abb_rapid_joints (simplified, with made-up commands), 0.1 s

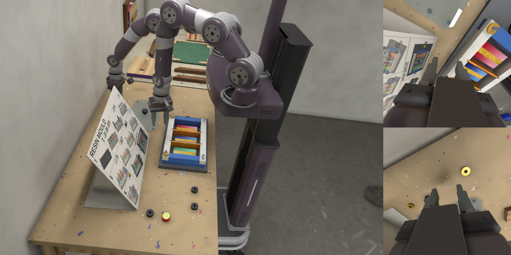R joints 4 83 3 58 0 36 13, 569 -229 55, 0 0 -100, -31 -95 0, 44. L joints -31 47 25 106 -4 2 -40, 343 23 110, 0 0 -100, -97 -26 0, 44. Torso joints 878. Base. Camera 333 1066 922, -10 -78 -62, -99 4 11
T_ROB_R: MoveAbsJ [4.5,82.7,2.9,58.0,-0.1,36.1,13.4], v10, fine, tool0;
T_ROB_R: g_MoveTo 44.4;
T_ROB_L: MoveAbsJ [-30.8,47.1,25.0,105.8,-3.8,1.6,-40.4], v10, fine, tool0;
T_ROB_L: g_MoveTo 43.6;
Set_torso [877.5];
Set_base [0.0,0.0,0.0];

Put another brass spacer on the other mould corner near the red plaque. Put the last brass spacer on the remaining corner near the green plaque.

T_ROB_R: MoveAbsJ [4.5,81.0,3.8,60.3,-0.1,34.5,13.4], v300, fine, tool0;
T_ROB_L: MoveAbsJ [-31.2,45.2,27.5,105.5,-5.7,1.1,-38.1], v300, fine, tool0;
Set_base [33.1,-7.3,-4.0];
